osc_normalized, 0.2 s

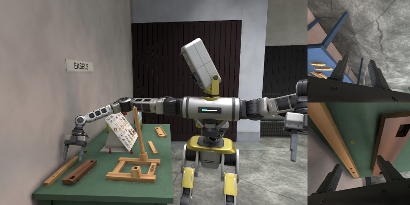R 339 -701 745, 50 8 -87, -25 97 -5, 78. L 573 279 964, 48 -14 -87, 18 98 -5, 44. Base. Camera 1191 60 1198, -94 -32 -14, -32 95 -1

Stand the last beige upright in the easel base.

[0.010, -0.010, -0.005, 0.000, 0.000, 0.000, -0.42, 0.000, 0.000, 0.000, 0.000, 0.000, 0.000, 0.20, 0.000, 0.000, 0.000]
